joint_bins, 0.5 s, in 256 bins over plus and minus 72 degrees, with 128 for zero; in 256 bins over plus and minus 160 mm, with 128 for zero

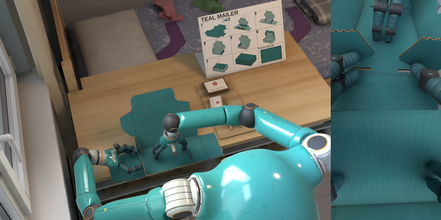R joints 89 3 -69 70 61 -89 -7, 433 165 819, 14 2 -99, -1 100 2, 104, tips 0 -61 145, 12 60 147, -12 59 147. L joints 27 60 -12 78 123 -85 -4, 426 311 834, -1 -88 -48, -100 1 0, 62, tips 0 39 145, 12 -40 147, -12 -40 147. Torso joints 455. Base. Camera -610 433 2374, 63 -15 -76, -28 -96 -3

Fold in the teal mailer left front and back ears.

128 128 128 128 128 128 128 213 128 128 128 128 127 128 128 128 128 127 118 127 128 135 131 125 153 128 131 128 128 126 128 128 126 128 128 128 128 128
